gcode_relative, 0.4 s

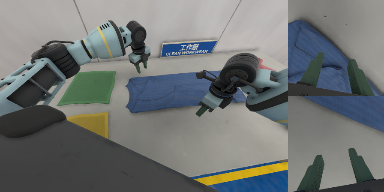R 493 -127 883, 0 -1 -100, 90 -44 0, 44. L 655 224 888, 18 -5 -98, 89 -43 18, 42. Base. Head 22 52. Camera 199 28 1255, 57 23 -79, 37 -93 0

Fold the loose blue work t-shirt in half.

T1 G91 G1 X-17.3 Y64.8 Z-3.4 A0.2 B-0.4 C-7.4 S47.4
T2 G91 G1 X-9.8 Y12.7 Z-3.7 A1.1 B1.9 C-7.4 S42.2
